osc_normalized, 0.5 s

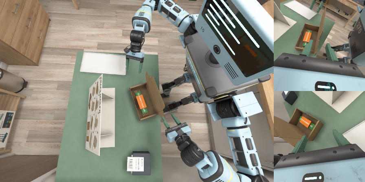R 474 -155 998, 26 66 -71, 75 -60 -29, 87. L 373 210 1091, 6 -84 -55, -100 -8 2, 44. Base. Camera 586 209 1770, -12 -26 -96, -97 25 5

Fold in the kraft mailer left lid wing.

[-0.276, -0.145, -0.016, 0.324, -0.289, 0.365, -0.41, -0.002, -0.027, 0.000, -0.001, 0.000, -0.014, 0.19, 0.000, 0.000, 0.000]
